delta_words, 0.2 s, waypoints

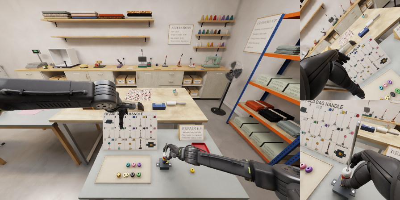R 99 615 366, -50 86 -2, -4 0 100, 38, tips 12 14 104, 20 64 105, 5 65 105, -8 34 56, -18 33 50. L -123 311 355, 0 100 0, 2 0 -100, 81, tips 13 10 103, 18 -89 104, 3 -90 105, -11 -90 102, -24 -88 86. Base. Camera 736, 0 51 86, 100 0 0

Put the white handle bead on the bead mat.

R right 0 close 7t500505500i499495500m500495500r500500499l500500500 L right 0 tipaway 0 B500500500
